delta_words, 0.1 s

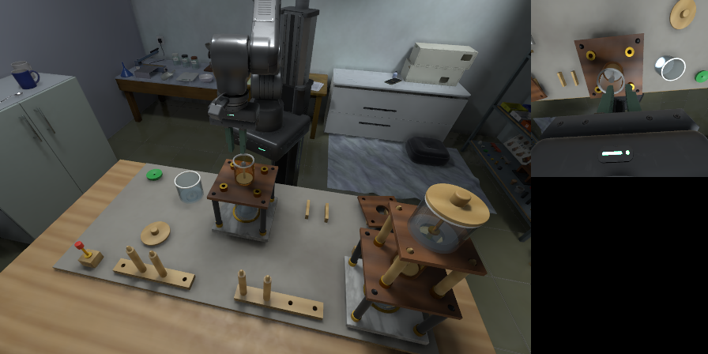R -68 373 523, 0 100 0, -98 0 20, 20. Base. Camera 655, 1 67 74, 100 -2 0

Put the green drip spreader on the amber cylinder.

R left 35 up 4 away 17 tipaway 0 B500500500
